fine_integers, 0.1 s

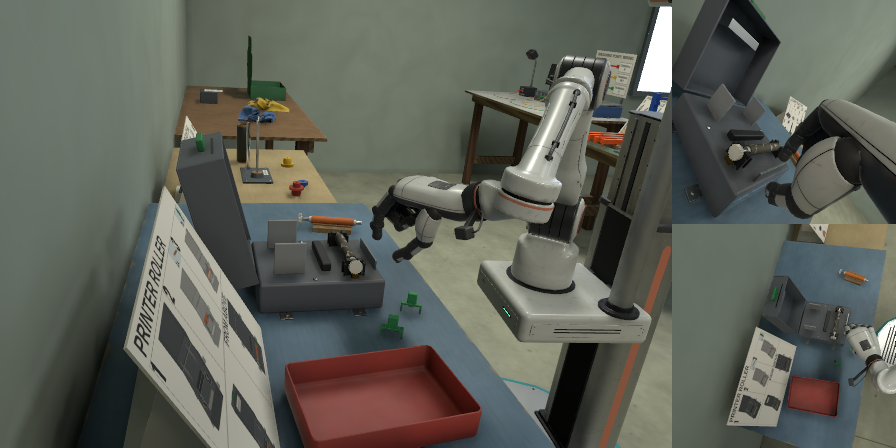R 531 255 124, 26 -41 -88, 62 -63 47, 19, tips 21 38 177, 22 96 178, 9 62 105, -14 58 94, -30 55 84. Camera 756 1184 527, -12 -92 -37, -99 10 7
53079,25454,12389,24595,9748,1289,1948,2138,3795,17675,2193,9583,17785,872,6163,10513,-1404,5758,9359,-3040,5525,8441

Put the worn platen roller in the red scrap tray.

54187,24719,12829,23685,11172,94,1917,2137,3782,17748,2168,9569,17761,860,6196,10540,-1414,5737,9291,-3011,5537,8447
